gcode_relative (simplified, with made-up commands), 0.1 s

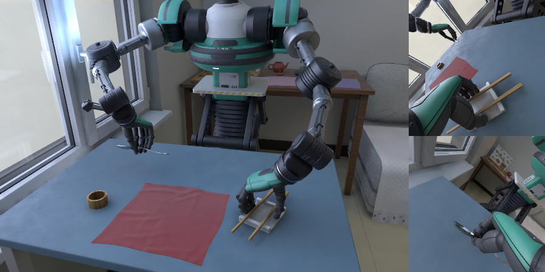R 412 -215 70, -1 0 -100, -100 -2 1, 0, tips 14 43 124, 21 52 126, 4 50 125, -12 50 121, -28 49 109. L 555 207 21, -2 1 -100, 33 94 0, 51, tips 15 -13 125, 21 -79 125, 4 -79 125, -12 -79 122, -27 -81 110. Base. Camera 1180 264 478, -88 -29 -39, -30 95 -3

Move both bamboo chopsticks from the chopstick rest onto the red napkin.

T2 G91 G1 X0.0 Y0.0 Z0.0 A0.0 B0.0 C0.0 S43.1
T2 M100 (thumb) 0.9 -1.0 0.0
T2 M100 (index) 0.0 1.3 0.0
T2 M100 (middle) 0.0 1.4 0.0
T2 M100 (ring) 0.0 1.4 0.0
T2 M100 (little) 0.0 1.8 0.0
